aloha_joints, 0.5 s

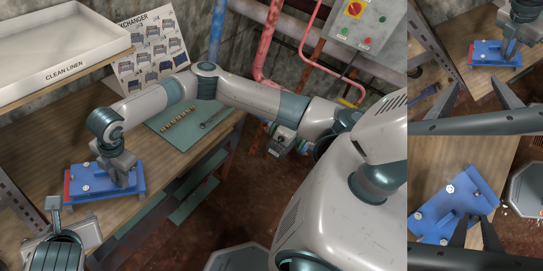R joints 85 6 -84 85 84 -96 -8, 600 75 90, 0 -1 -100, -100 6 0, 28. L joints 69 69 -57 132 -104 69 27, 568 266 200, 52 -37 -77, -58 -82 0, 76. Torso joints 644. Base. Camera 231 381 848, 24 -61 -75, -87 -48 11
[1.204, 1.202, -0.989, 2.305, -1.822, 1.206, 0.476, 0.59, 1.480, 0.096, -1.460, 1.480, 1.468, -1.667, -0.136, 0.22, 0.644, 0.000, 0.000, 0.000]

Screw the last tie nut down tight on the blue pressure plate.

[1.222, 1.198, -0.982, 2.302, -1.803, 1.221, 0.475, 0.59, 1.518, 0.099, -1.492, 1.481, 1.509, -1.641, -1.246, 0.22, 0.635, 0.000, 0.000, 0.000]
